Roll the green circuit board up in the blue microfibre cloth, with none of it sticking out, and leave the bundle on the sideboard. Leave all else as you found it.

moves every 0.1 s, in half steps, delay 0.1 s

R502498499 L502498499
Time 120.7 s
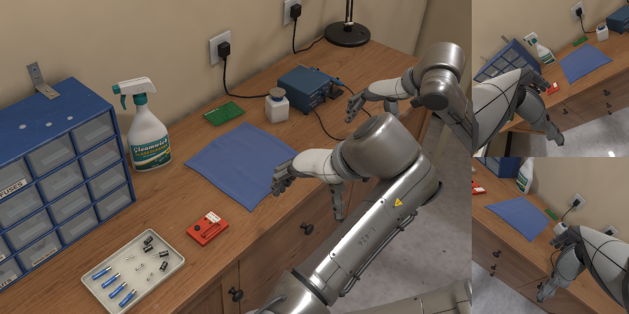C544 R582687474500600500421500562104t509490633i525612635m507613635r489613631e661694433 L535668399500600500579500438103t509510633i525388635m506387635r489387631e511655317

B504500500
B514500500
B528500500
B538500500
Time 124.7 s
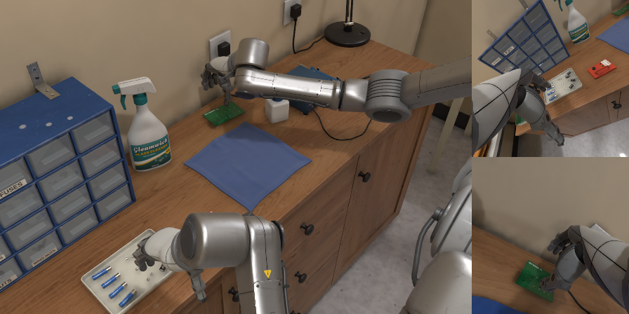C544 R485702531490599513440483578065t512510634i525592635m506592635r489593631e588663472 L474684369500600500579500438103t509510633i525388635m506387635r489387631e523673281

hold
hold
hold
L503496501
R504498500
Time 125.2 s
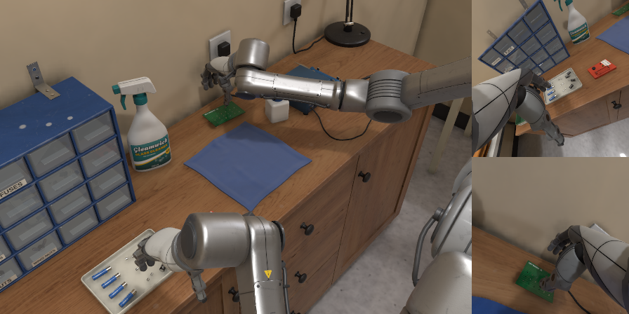C544 R485701531489598514440483578065t512510634i525592635m506592635r489593631e588664472 L474684369500600500579500438103t509510633i525388635m506387635r489387631e523673281

L504496500
hold
hold
hold
R502518506 L503498501
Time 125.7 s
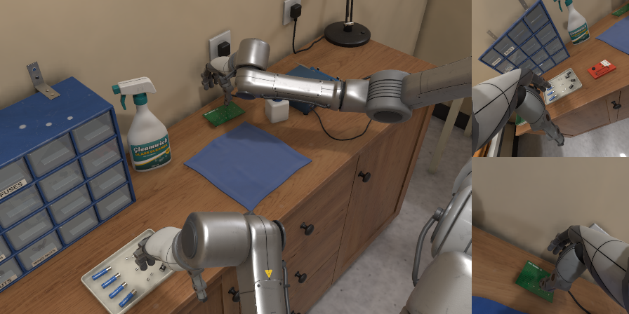C544 R485701531489598514440483578065t512510634i525592635m506592635r489593631e588664472 L474683369500600500579500438103t509510633i525388635m506387635r489387631e523673281

R503538512
R503548512
R501548508502500499500
R502542504
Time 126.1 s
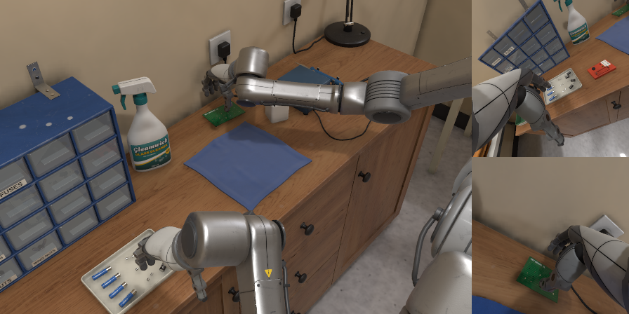C544 R485710533490599514440483578065t512510634i525592635m506592635r489593631e587664471 L474684370500600500579500438103t509510633i525388635m506387635r489387631e523673281

R503532501
R504522500
R504514498
R504508498497500499500
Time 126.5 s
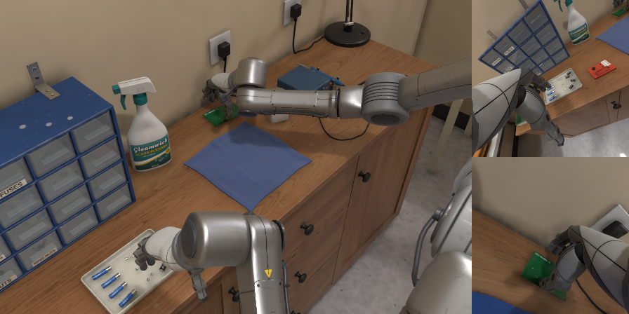C544 R485716533490598514440483578066t512510634i525592635m506592635r489593631e586663470 L474683370500600500579500438103t509510633i525388635m506387635r489387631e523673281

R506510498495500498500
R506510498495500498500
R507510495494500496500
R508512494493500494500t500501501
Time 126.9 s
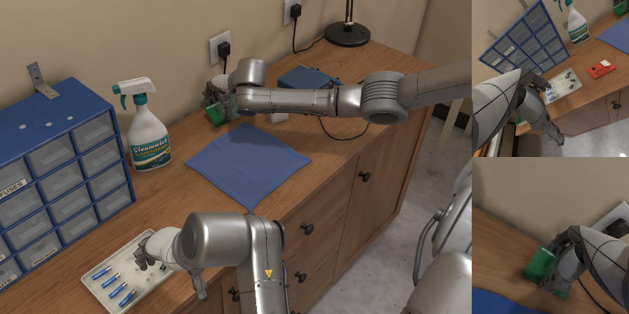C544 R485718532492599511440487579066t512510634i525592635m506592635r489593631e585663470 L474683369500600500579500438103t509510633i525388635m506387635r489387631e523673281

R508512494494500496500
hold
hold
R504504500500500500500
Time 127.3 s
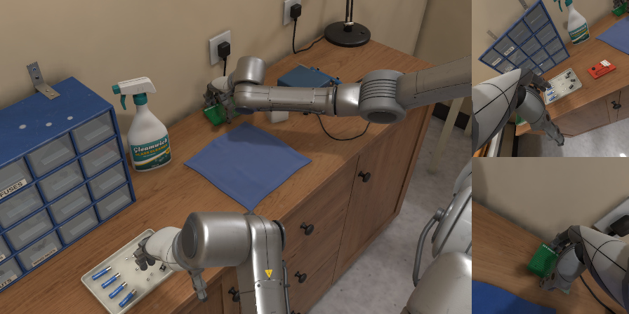C544 R486719531495600507439491579065t512511634i525592635m506592635r489593631e584662469 L474683369500600500579500438103t509510633i525388635m506387635r489387631e523673281

hold
hold
R506504498500502500500t500498500i500498500m500498500r500498500
R507506497t500502500m500499500r500495500
R508506494499500498500t500510499i500493500m500497500r500494500
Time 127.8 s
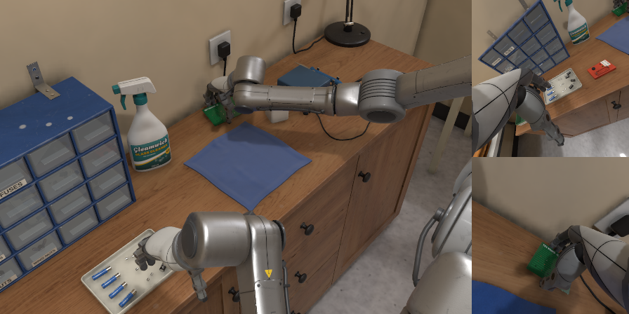C544 R486719531495600506439492579064t512511634i525592635m506591635r489592631e583661469 L474683370500600500579500438103t509510633i525388635m506387635r489387631e523673281

R508506494497500499500t501518498i499489499m500495499
R507506495497500499500t501519497i499489499m500495499
R507504497t501521497i499487499m500492499r500498500
R507504497t501515497i500490499m500491499r500495500
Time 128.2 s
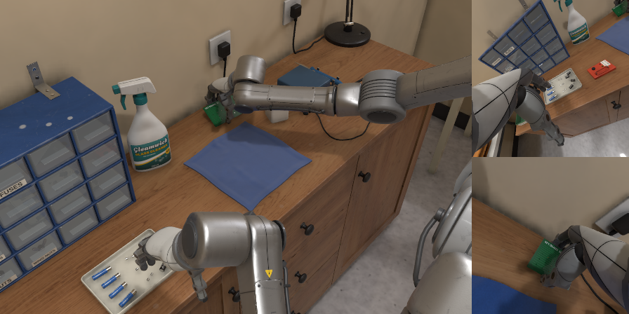C544 R487720530497600504439495579046t514522633i524582635m506586635r489587631e583662469 L474683369500600500579500438103t509510633i525388635m506387635r489387631e523673281

R507500497500502500500t499504500i500495500m500493500r500492500
R508500494t498497501i501499500m500495500r500490500
R508498494t498496502i501500501m500497501r500490500
R508500494t499497501i500498500m500497500r500497500
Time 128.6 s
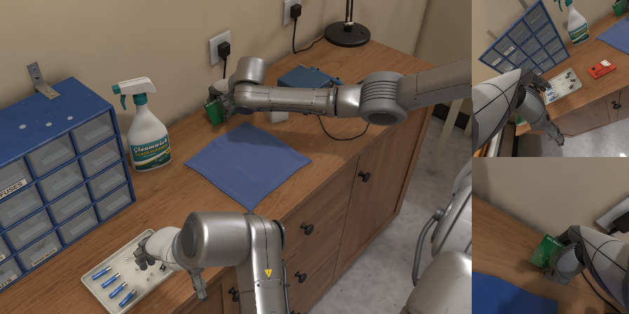C544 R488720529497600504440495580026t516534632i524574634m506578634r489579631e584663469 L474683370500600500579500438103t509510633i525388635m506387635r489387631e523673281

R507500497497500499500t499500500i500497500m500497500r500497500
R507500495t499503500i500496500m500496500
R507498495497500499500t499503500i500496500r500496500
R507498495497500499500t500505499i500495499m500496499
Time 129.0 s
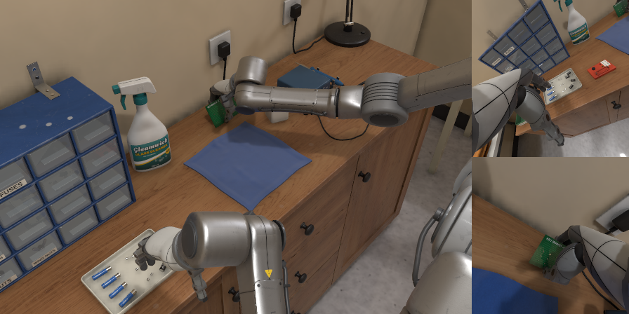C544 R489720528498600503440497580022t516534632i525572635m506574634r489573631e585664469 L474683370500600500579500438103t509510633i525388635m506387635r489387631e523673281

R507498495t500505499i499495499m500496500r500495500
R506496498499500498500t500506499i500496499
R504496500497500497500t499505499i500496499m500497500
Rt500506498i500496499m500496499
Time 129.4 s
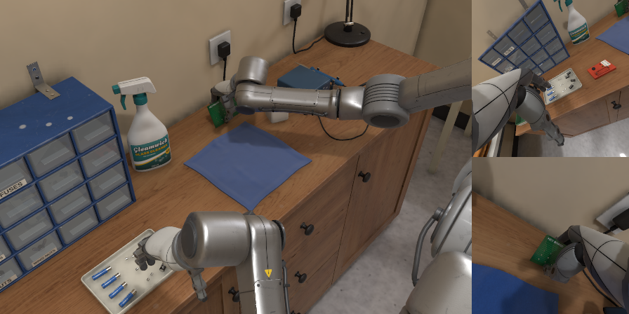C544 R490720527499600502440498580012t517540631i524566634m506569634r489569631e586664469 L474683370500600500579500438103t509510633i525388635m506387635r489387631e523673281

Rt500506498i499496499m500496499
Rt499506498i499496499r500499500
Rt499506499i500496500m500497500r500497500
Rt499506498i500496499r500495500
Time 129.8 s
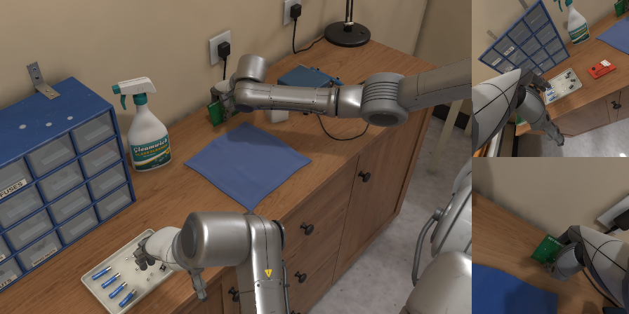C544 R490720527500600500440500580002t518545630i524562633m506565634r489567631e585663469 L474683370500600500579500438103t509510633i525388635m506387635r489387631e523673281

Rt499507498i500495499m500497499
Rt500508497i499494498m500496499r500495499
Rt500508497
Rt500508497i499493498
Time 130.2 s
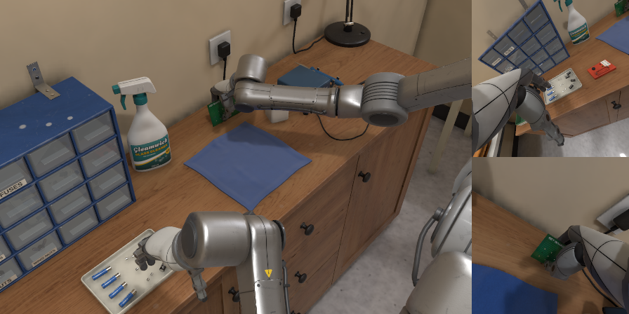C544 R490720527500600500440500580000t518547630i524560633m506562633r489563632e585663469 L474683370500600500579500438103t509510633i525388635m506387635r489387631e523673281

Rt500509497
Rt500510497
Rt500510496i499492497m500497499
Rt500510496
Rt500510496i499491497
Rt500510496
Rt500511496
R503490497t500511496
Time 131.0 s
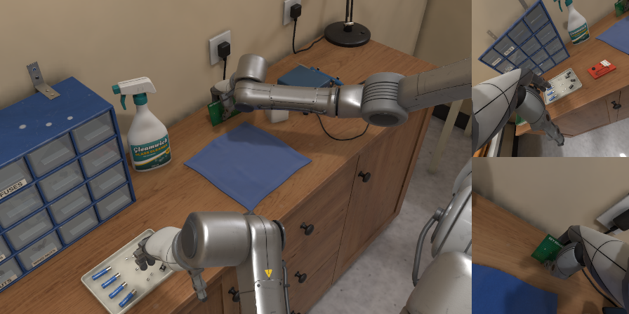C544 R490720527500600500439500580000t518547631i524560634m506561634r489562631e585663469 L474683370500600500579500438103t509510633i525388635m506387635r489387631e523673281

R507472491t500511496
R510460474t500512495i499490496m500496499r500499500
R516458452500506500500t500512495e524522496
R523466431500510500500t500512495e533524501
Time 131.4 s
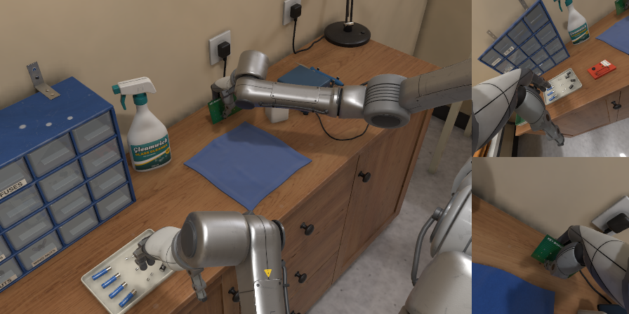C544 R490715525500600500440500580000t518547631i524560634m507561634r489562631e588666469 L474684370500600500579500438103t509510633i525388635m506387635r489387631e523673281

R527472416500510500500t500512495e537522506
R529480409499510498500t500513495i498490496r500498499e530526494
R530486407497512499500t500513495e522524486
R529494405497514499500t500513495i498489496e517522484
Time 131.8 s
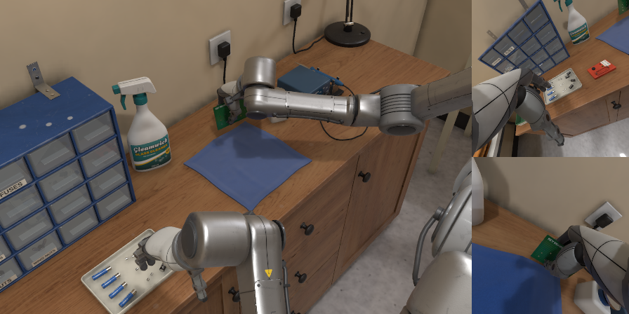C544 R496709508499600501446498584000t518547631i525560634m507561634r489562632e596672469 L474684370500600500579500438103t509510633i525388635m506387635r489387631e523673281

R529498405499514498500t500513495r500499500e513516486
R528504403499516498500t500513494e509514485
R529510405497516499500t501514494m500496499e506510489
R527518416497514499500t501514494i498488495e503512481
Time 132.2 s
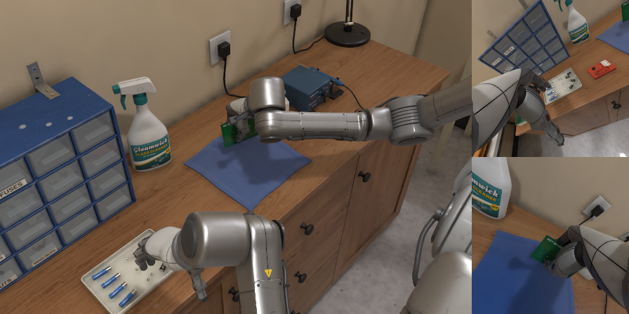C544 R501709488499600502455498590000t518547632i524560634m507561634r489562632e601677465 L474683369500600500579500438103t509510633i525388635m506387635r489387631e523673281

R523524431497510497500t501514494e501516471
R515530450498506496500t501514494
R511530469t501514494
R506524484t501514494
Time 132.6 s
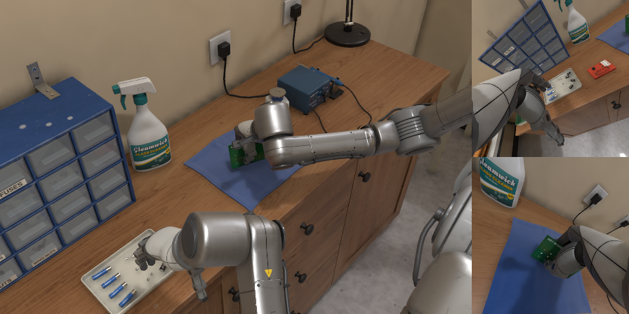C544 R506714473500600501463499593000t518547632i524560634m507560635r489562632e602680460 L474684369500600500579500438103t509510633i525388635m506387635r489387631e523673281

R504510494498500501500t501514494
R504500498t501514494
Rt501514493
R503498501t501514493
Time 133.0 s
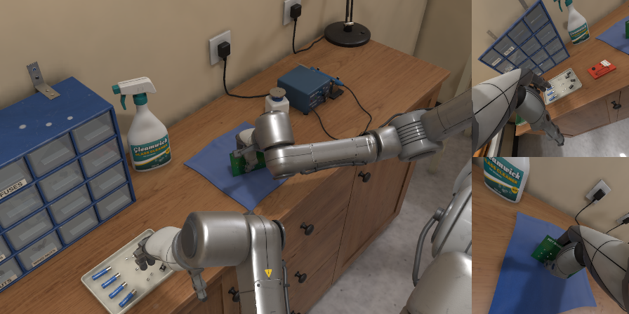C544 R506717471500600500463500593000t518547632i524560634m507560635r489562632e603682459 L474683370500600500579500438103t509510633i525388635m506387635r489387631e523673281

R504502500t500507497i499494498m500498499
R509506501t500500501i500500501m500500501r500500501
R509506501i500501500m500501500r500501500
R504502505501502502500t500499500
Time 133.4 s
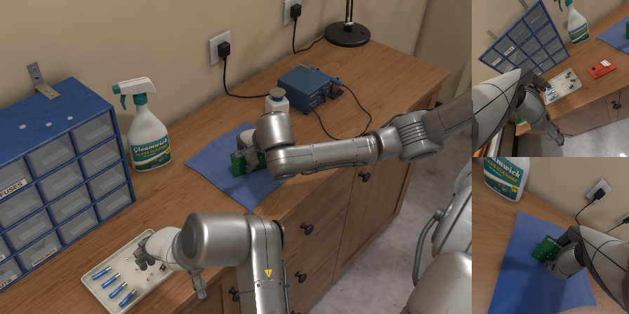C544 R507718471500600500463500593000t518546632i524560635m507561635r489562632e604682458 L474684370500600500579500438103t509510633i525388635m506387635r489387631e523673281

R501500506i500501499m500501499r500502499
R501500506500500500500t500499499m500502499r500502500
R501500506t499495500i500505500m500505500r500506500
R499498509t498487501i500510500m500509500r500509500
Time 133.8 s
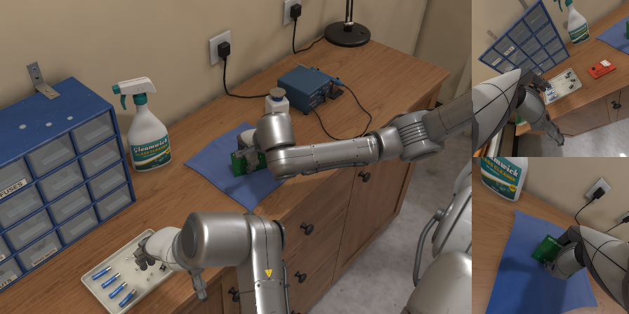C544 R507719472500600500464500593001t518545632i524562635m507562635r489564631e604682459 L474684369500600500579500438103t509510633i525388635m506387635r489387631e523673281

R499498509t497480502i501513501m500511501r500509500
R499498507t497482502i501513501m500512501r500510500
R501498506t498486501i501512501m500512501r500511500
R501498506t498489500i500511500m499511500r500511500
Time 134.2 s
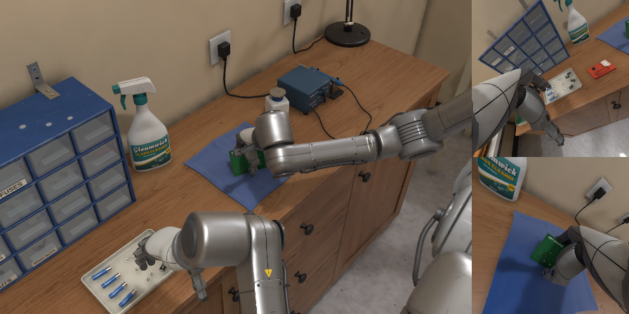C544 R506719474500600500463500593031t515527634i525575635m507574635r489574632e604681459 L474684370500600500579500438103t509510633i525388635m506387635r489387631e523673281

R499498507t498490500i500511500m499511500r500512500
R499496507t498489500i500511500m500511500r500511500
R501496506t498489500i500511500m500511500r500512500
R501498506t498490500i500509500m500509500r500509500
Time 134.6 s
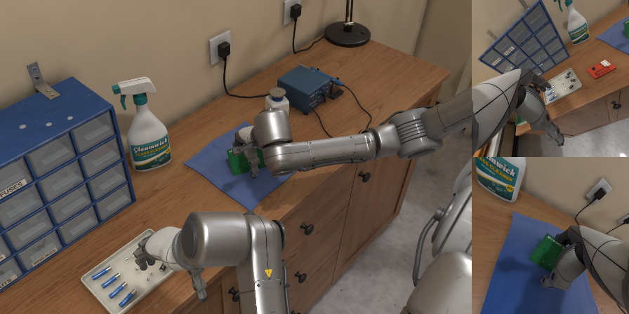C544 R506719475500600500463500593059t513514634i525589636m506588636r489589632e603681460 L474683370500600500579500438103t509510633i525388635m506387635r489387631e523673281

R499500507t499494500i500506500
R499498507
R501498506
R501498506
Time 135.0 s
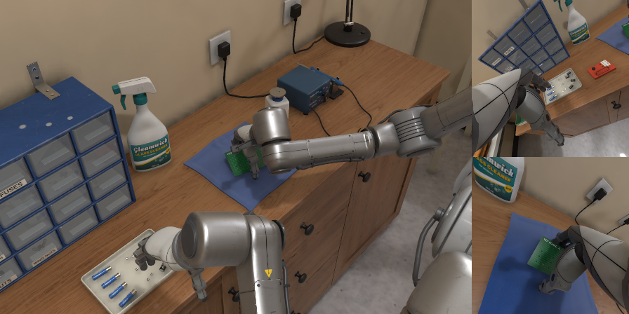C544 R505719477500600500463500593077t511504634i525598636m506597636r489598632e603680460 L474683370500600500579500438103t509510633i525388635m506387635r489387631e523673281

R501498508i500499500
R501498506
R501498506
R499498507
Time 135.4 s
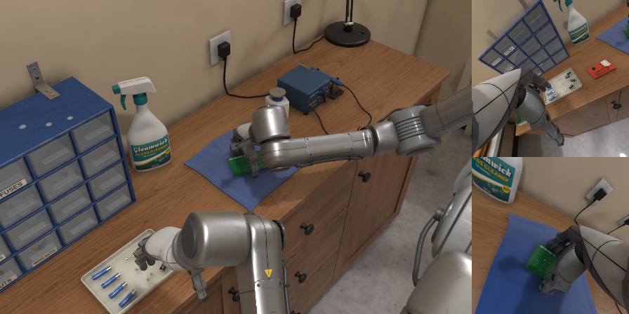C544 R505719478500600500463500593077t511504634i525598636m506597636r489598632e602680461 L474683370500600500579500438103t509510633i525388635m506387635r489387631e523673281

hold
hold
R503498501
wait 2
R502480499
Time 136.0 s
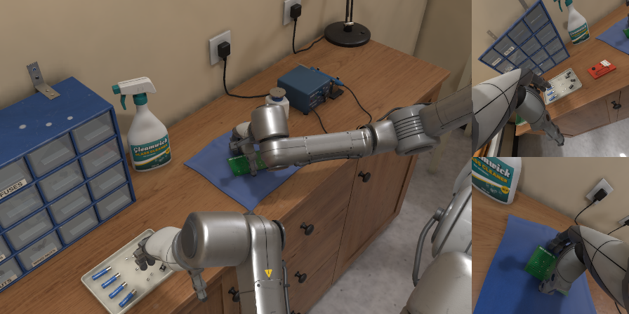C544 R504719479500600500463500593077t511504634i525598636m506597636r489598632e602680461 L474683370500600500579500438103t509510633i525388635m506387635r489387631e523673281

R503462492m500498500r500499500e491492508
R503464466503500501500t501504500i500496500m500495500r500496500e490496498
R504478439t501507500i500492500m500492500r500492500
R505490420504498500500t502510500i500490500m500490500r500490500
